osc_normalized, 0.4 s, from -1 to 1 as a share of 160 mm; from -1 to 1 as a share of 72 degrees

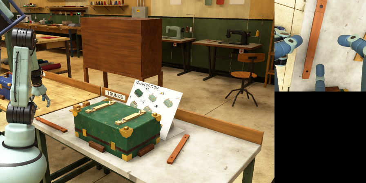R 226 265 157, 23 22 -95, 95 -24 17, 68, tips 0 -42 146, 36 21 147, -37 21 147. Base. Camera -615 -1316 774, 71 63 -31, 66 -75 -1

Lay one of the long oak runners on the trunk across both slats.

[0.109, 0.217, -0.212, -0.113, 0.078, 0.126, 0.04, 0.000, 0.000, 0.000, 0.000, 0.000, 0.000, 0.000, 0.000, 0.000, 0.000, 0.000, 0.000]
